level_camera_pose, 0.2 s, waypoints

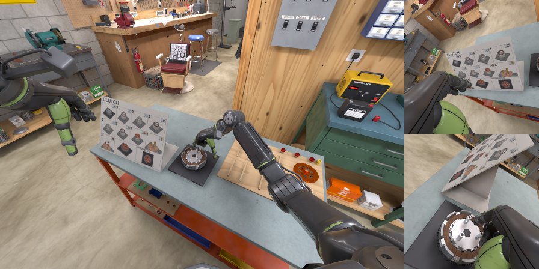R 7 532 465, -7 98 -17, -88 2 47, 68, tips 17 -10 124, 15 102 125, 6 43 74, -10 40 66, -22 39 60. L -277 231 264, 1 100 0, 22 0 -97, 96, tips 15 12 123, 21 -106 124, 4 -106 125, -13 -107 122, -28 -104 102. Base. Camera 658, 0 67 74, 100 0 0
R502633366493598483412502547068t500500500i500500500m500500500r500500500l500500500 L431558316501600500522500403096t500500500i500500500m500500500r500500500l500500500 B500500500

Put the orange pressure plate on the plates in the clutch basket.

R502633366493598483412502547071t498498499i500503499m501500500l500500499
